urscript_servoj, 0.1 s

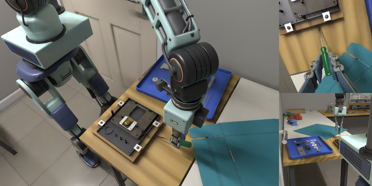R joints -18 62 -44 76 45 59 151, 633 -76 80, 2 0 -100, 7 100 0, 16. Torso joints 388. Base. Camera 701 -335 585, -39 52 -75, 84 54 -6
servoj([-0.3115, 1.0752, -0.7713, 1.3203, 0.7882, 1.0382, 2.6327])
rq_move(225)
set_torso([0.388])
set_base([0.000, 0.000, 0.0000])

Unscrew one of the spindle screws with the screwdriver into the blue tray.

servoj([-0.3390, 1.0205, -0.7890, 1.3821, 0.7644, 1.0523, 2.6230])
rq_move(255)
set_base([0.000, 0.000, -0.0001])
